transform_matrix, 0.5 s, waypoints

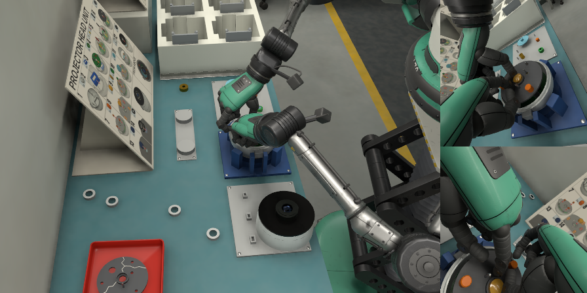R 498 9 885, 0 0 -100, 88 48 0, 9, tips 18 30 107, 18 63 108, 6 45 64, -10 43 56, -22 41 51. L 456 81 886, 6 -8 -99, -43 90 -10, 0, tips 33 -78 95, 29 -110 121, 5 -40 64, -10 -37 59, -22 -38 55. Base. Camera 502 860 1672, 3 -71 -71, -100 -4 0
right matrix: -0.481 0.877 0.002 0.498 0.877 0.481 0.001 0.009 0.000 0.003 -1.000 0.885; gripper: 0.009; thumb: 0.018 0.030 0.107; index: 0.018 0.063 0.108; middle: 0.006 0.045 0.064; ring: -0.010 0.043 0.056; little: -0.022 0.041 0.051
left matrix: -0.903 -0.426 0.057 0.456 -0.429 0.899 -0.084 0.081 -0.015 -0.100 -0.995 0.886; gripper: 0.000; thumb: 0.033 -0.078 0.095; index: 0.029 -0.110 0.121; middle: 0.005 -0.040 0.064; ring: -0.010 -0.037 0.059; little: -0.022 -0.038 0.055
base: 0.000 0.000 0.000

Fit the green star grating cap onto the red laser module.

right matrix: -0.508 0.862 0.004 0.488 0.862 0.508 0.002 -0.024 -0.001 0.004 -1.000 0.904; gripper: 0.015; thumb: 0.018 0.026 0.107; index: 0.017 0.068 0.107; middle: 0.006 0.044 0.073; ring: -0.010 0.040 0.065; little: -0.021 0.040 0.058
left matrix: -0.904 -0.426 0.038 0.455 -0.427 0.903 -0.039 0.083 -0.017 -0.052 -0.999 0.875; index: 0.027 -0.096 0.126; middle: 0.005 -0.040 0.065; ring: -0.010 -0.038 0.059
